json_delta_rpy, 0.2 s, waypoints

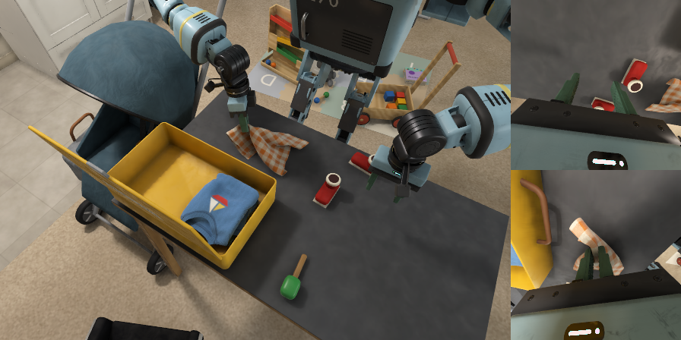R 382 -126 85, 7 21 -98, -88 -45 -16, 11. L 426 304 142, 1 0 -100, 0 -100 0, 58. Base. Camera 927 246 806, -48 -30 -82, -53 85 0

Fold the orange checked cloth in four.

{"right": {"position": {"x": 2.8, "y": -20.4, "z": -5.3}, "rotation": {"roll": 0.0, "pitch": -0.1, "yaw": -1.5}, "grip": 0.06}, "left": {"position": {"x": -0.1, "y": 0.0, "z": -0.2}}, "base": {"forward": 0.1, "left": 0.1, "turn_left": 0.0}}
